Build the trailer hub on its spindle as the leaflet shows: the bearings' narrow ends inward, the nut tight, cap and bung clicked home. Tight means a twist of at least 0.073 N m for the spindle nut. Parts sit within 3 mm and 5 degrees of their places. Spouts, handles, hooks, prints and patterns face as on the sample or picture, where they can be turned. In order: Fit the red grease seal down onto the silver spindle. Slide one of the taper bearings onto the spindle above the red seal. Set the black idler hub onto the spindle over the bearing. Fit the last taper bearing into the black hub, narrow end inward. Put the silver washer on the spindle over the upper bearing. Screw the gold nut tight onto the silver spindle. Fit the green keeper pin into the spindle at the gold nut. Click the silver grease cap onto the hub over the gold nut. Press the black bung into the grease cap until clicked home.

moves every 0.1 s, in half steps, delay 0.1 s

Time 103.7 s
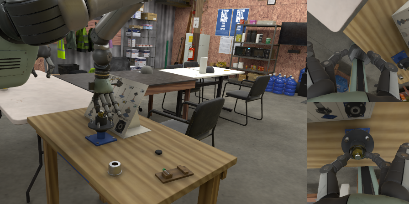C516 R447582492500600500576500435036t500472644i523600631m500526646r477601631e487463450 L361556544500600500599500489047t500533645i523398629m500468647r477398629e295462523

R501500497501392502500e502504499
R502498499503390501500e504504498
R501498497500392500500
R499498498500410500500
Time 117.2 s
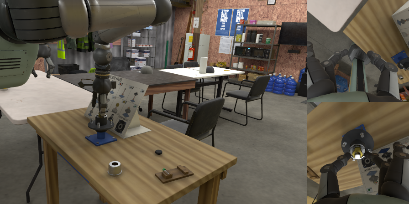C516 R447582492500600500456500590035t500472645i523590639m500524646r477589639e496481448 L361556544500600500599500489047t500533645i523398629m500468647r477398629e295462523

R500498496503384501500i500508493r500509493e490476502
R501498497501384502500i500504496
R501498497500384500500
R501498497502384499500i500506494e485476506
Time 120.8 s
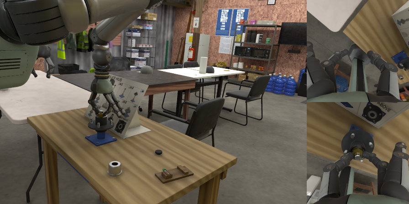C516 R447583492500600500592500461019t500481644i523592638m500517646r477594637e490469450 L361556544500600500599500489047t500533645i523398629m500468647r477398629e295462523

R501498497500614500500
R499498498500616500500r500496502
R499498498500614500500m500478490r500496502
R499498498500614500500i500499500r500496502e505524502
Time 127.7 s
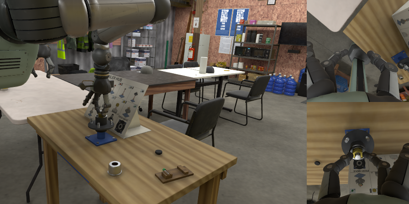C516 R447583492500600500432500573022t500479645i523603629m500519647r477603629e496480448 L361556544500600500599500489047t500533645i523398629m500468647r477398629e295462523

R501500497500514500500t500525488i500494505m500465480r500494505e498498501
R501498497500518500500i500494505r500494505
R499498498500522500500t500524489i500494505m500465481r500494505
R499498498500522500500i500494505m500465480r500494505
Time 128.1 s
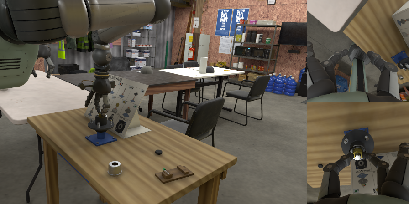C516 R447583492500600500439500580018t500481644i523597634m500517646r477597633e496480448 L361556544500600500599500489047t500533645i523398629m500468647r477398629e295462523

R499498498500516500500i500493505r500493505
R501498497500494500500r500493505
hold
Ri500497502r500495503
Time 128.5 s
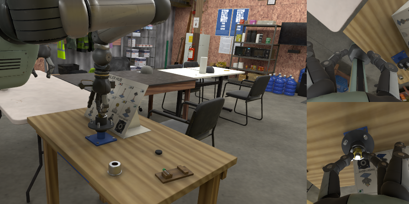C516 R447583492500600499444501583018t500481644i523590639m500517646r477590639e496481448 L361556544500600500599500489047t500533645i523398629m500468647r477398629e295462523

hold
hold
Rt500514495m500479491r500501500
Rt500501500i500501499m500498500r500502499
Rt500499500m500501500
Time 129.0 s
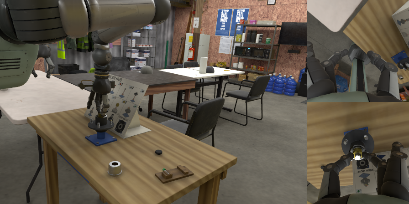C516 R447583492500600499443501582019t500481644i523587641m500517646r477586642e496481448 L361556544500600500599500489047t500533645i523398629m500468647r477398629e295462523

hold
R499498498t500499499m500500499
Rm500500499
Rt500496500m500503500
Rt500492500i500507495m500508500r500508495
Ri500511492m500507500r500509494
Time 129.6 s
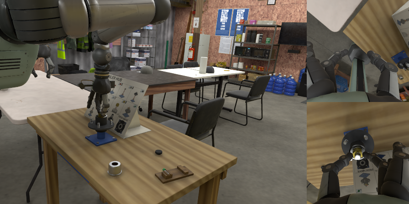C516 R447582492500600499444501583024t500478644i523588640m500520646r477587641e496480448 L361556544500600500599500489047t500533645i523398629m500468647r477398629e295462523

Rt500496500i500511492r500509494
R501496497t500501500i500509492m500498500r500510491
R501484497m500495499r500507493
R504466494t500512497i500500499m500481494r500502498
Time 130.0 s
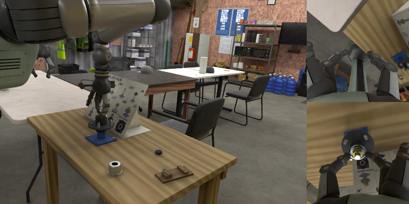C516 R446582492500600499444500583036t500472644i523600631m500526646r477597634e496480448 L361556544500600500599500489047t500533645i523398629m500468647r477398629e295462523

R516446482500502500500t500501500i500503497m500499500r500503497e512462473
R532434469500508500500t500502500m500498500r500502499e516440456
R551458452500524500500t500498502m500507503e532454438
R566492436500540500500e547492427
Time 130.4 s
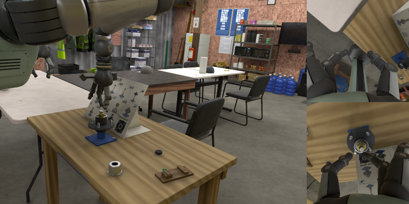C516 R450572489500600500446500584024t500477644i523598633m500518645r477602630e498472442 L361556544500600500599500489047t500533645i523398629m500468647r477398629e294462523

R573518431500548500500i500502498e552518423
R573530431500550500500e547530423
R569534433500552500500e542532421
R569532433499554498500i500505495e537530419
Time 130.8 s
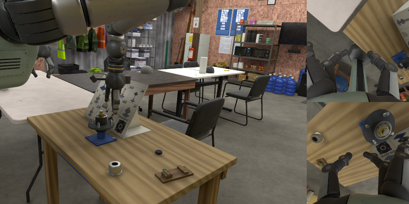C516 R465574475500600500477500597028t500476645i523597634m500521646r477602629e509473425 L362556544500600500599500489047t500533645i523398629m500468647r477398629e295462523

R571532432499558498500e533532414
R569532433500558500500
R569534433500560500500
R569534433499560498500
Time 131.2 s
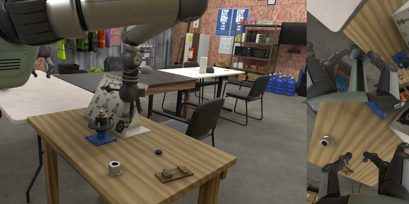C516 R480581461500600500520500598028t500476645i523598633m500521646r477602629e517480405 L361556544500600500599500489047t500533645i523398629m500468647r477398629e294462523

R570532435499558498500
R570532435499554498500
R569530433500550500500
R569530433500546500500
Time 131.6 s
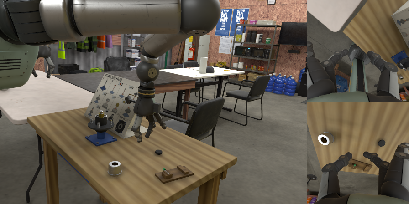C516 R496589446500600500560500580028t500476645i523598633m500521646r477602629e518489384 L362556544500600500599500489047t500533645i523398629m500468647r477398629e295462523

R567530434499540498500
R561526441501534497500
R546520456501524497500
R527512473499512498500
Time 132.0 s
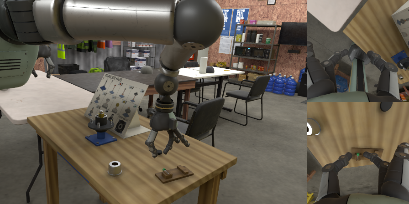C516 R510596432500600500582500557028t500476645i523598633m500521646r477602629e515495365 L362556543500600500599500489047t500533645i523398629m500468647r477398629e295462523

R512504488
hold
R498498501500500500500
R497498499
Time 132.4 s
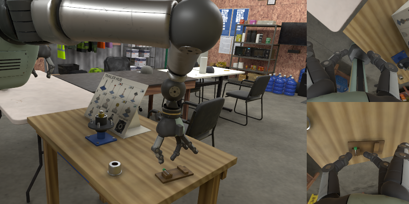C516 R514598429500600500585500552028t500476645i523598633m500521646r477602629e514496362 L362556544500600500599500489047t500533645i523398629m500468647r477398629e295462523

R497500499t500502500m500499500
R495510498497502503500t500504499i500504496m500495499
R491520500495502509500t500502500i500505496m500499500
R491526500495502509500
R492528497496502506500i500503498
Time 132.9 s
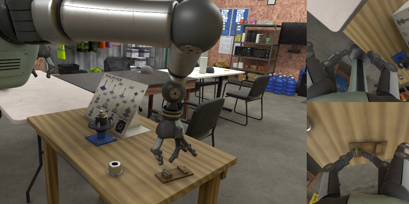C516 R513600429497600498586504551023t500478645i523598633m500519646r477602629e515496365 L362556543500600500599500489047t500533645i523398629m500468647r477398629e295462523

R495526498i500503497
R497520497
R497510499
hold
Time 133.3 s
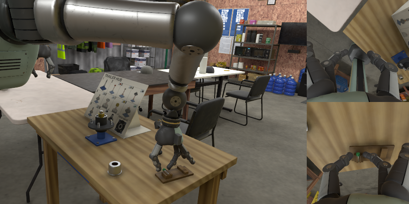C516 R512606428494600496586507551024t500478645i523602630m500520646r477602629e516497368 L362556544500600500599500489047t500533645i523398629m500468647r477398629e295462523

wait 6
Rt500504500m500497501
R500496500t500506500m500496501
Rm500495500
Rt500506500m500494500
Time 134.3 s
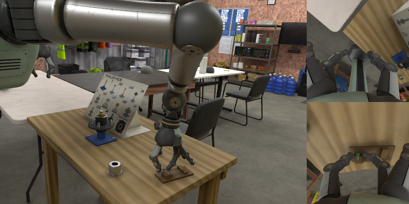C516 R512607428494600496586507551020t500481645i523603629m500518647r477602629e516497368 L362556544500600500599500489047t500533645i523398629m500468647r477398629e295462523

Rt500506500m500494500
Rt500505500m500494500
Rt500506500m500494500
Rt500503500m500494500
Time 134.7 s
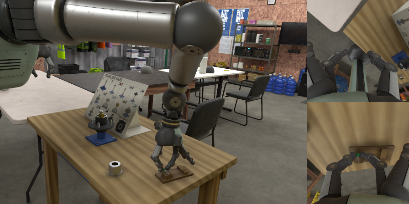C516 R513606429494600496586507551008t500487645i523603629m500512647r477602629e516497368 L362556544500600500599500489047t500533645i523398629m500468647r477398629e295462523

Rt500504498i500499501m500492497
Rt500509495i500495505m500485492r500497503
Rt500513493i500494505m500480488r500493506
Ri500494505m500482490r500492506
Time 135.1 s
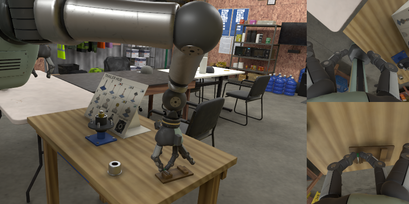C516 R513606428494600496586507551004t500488645i523602630m500510647r477602630e516497368 L362556544500600500599500489047t500533645i523398629m500468647r477398629e295462523

Rt500511495i500494505m500485493r500493506
Rt500507498i500494505m500491497r500495504
Rt500505498m500493497r500496503
R498498501i500500499r500500499
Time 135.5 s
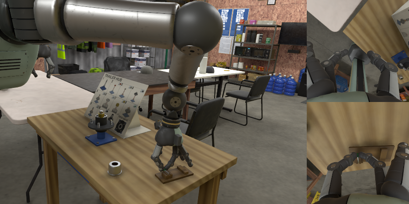C516 R513606428494600496586507551002t500489644i523595636m500509646r477594637e516497368 L362556544500600500599500489047t500533645i523398629m500468647r477398629e295462523

R497498503i500503498r500503498
R496500502i500504497r500502498
Rm500491497r500499501
R497498499r500501499
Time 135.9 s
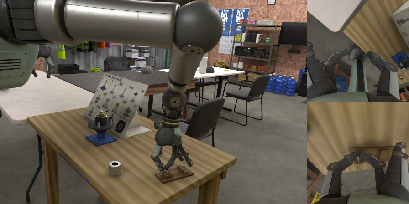C516 R512607429494600496586507551003t500489645i523593637m500510647r477595635e516497369 L362556544500600500599500489047t500533645i523398629m500468647r477398629e295462523

hold
Rt500504498m500493497r500504497
Rt500501500m500498499r500501500
R499496498t500499500i500499500m500501500r500499501
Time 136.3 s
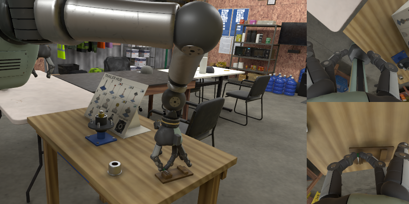C516 R512606429494600496586507551003t500489645i523596635m500510647r477593637e516497369 L362556544500600500599500489047t500533645i523398629m500468647r477398629e295462523

hold
Rt500499500m500501500r500499501
Rt500499500i500499501
Rt500497500i500498502m500503500
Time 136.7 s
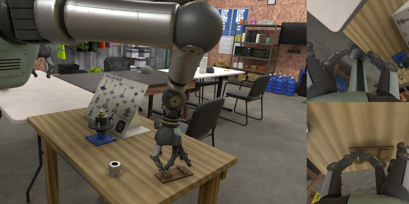C516 R512606429494600496586507551007t500487645i523594635m500511647r477592638e516497369 L362556544500600500599500489047t500533645i523398629m500468647r477398629e295462523

Rt500494500i500501500m500506500r500503498
Rt500494500i500506496m500506500r500506495
Rt500495500i500507494r500505496
Rr500504497
